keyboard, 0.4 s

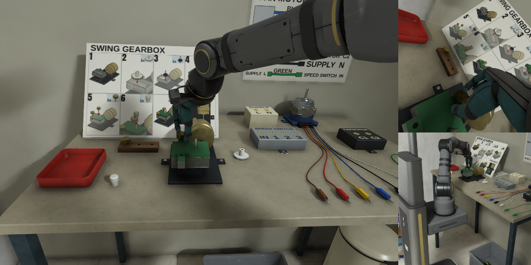R -30 239 498, 0 100 -2, -48 2 88, 17, tips 13 19 104, 13 60 105, 6 37 54. Base. Camera 1179, 2 42 91, 100 -4 0

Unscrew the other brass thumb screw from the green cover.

> d1 r1 w1 e47 middle -1 0 5
